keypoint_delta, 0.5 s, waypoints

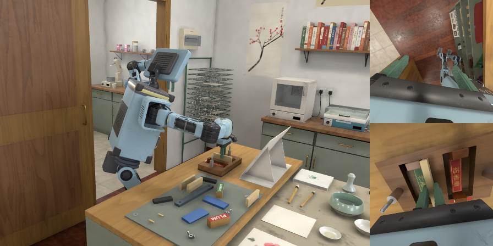R 273 674 1735, 0 100 -1, -58 0 -81, 13. L -100 340 2288, 0 100 0, 33 0 -94, 110. Base. Camera 742, 1 26 97, 100 -4 0

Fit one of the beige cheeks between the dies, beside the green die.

R500511500497500496503500504 L500500500 B500500500
